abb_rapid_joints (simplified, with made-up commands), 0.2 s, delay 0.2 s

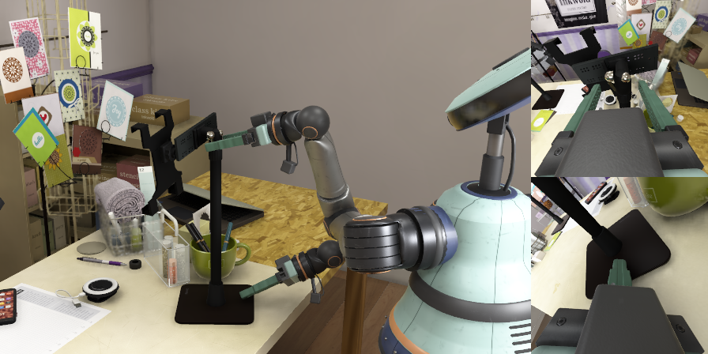R joints 73 -23 -110 52 -103 7 -129, 418 356 24, 20 87 -44, 66 -45 -60, 0. L joints 70 -16 17 130 121 102 150, 414 420 411, 67 67 -32, 71 -71 -1, 66. Torso joints 240. Camera -902 767 805, 89 -31 -33, -32 -95 2
T_ROB_R: MoveAbsJ [73.0,-22.8,-110.0,52.0,-103.4,6.6,-128.9], v10, fine, tool0;
T_ROB_R: g_MoveTo 0.0;
T_ROB_L: MoveAbsJ [70.3,-16.2,17.2,130.2,121.3,101.8,150.5], v10, fine, tool0;
T_ROB_L: g_MoveTo 66.0;
Set_torso [240.3];

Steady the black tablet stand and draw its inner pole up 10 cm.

T_ROB_R: MoveAbsJ [73.0,-23.8,-112.0,50.4,-98.3,7.0,-132.5], v50, fine, tool0;
T_ROB_R: g_MoveTo 0.5;
T_ROB_L: MoveAbsJ [68.7,-15.5,19.7,127.4,123.5,98.3,152.9], v60, fine, tool0;
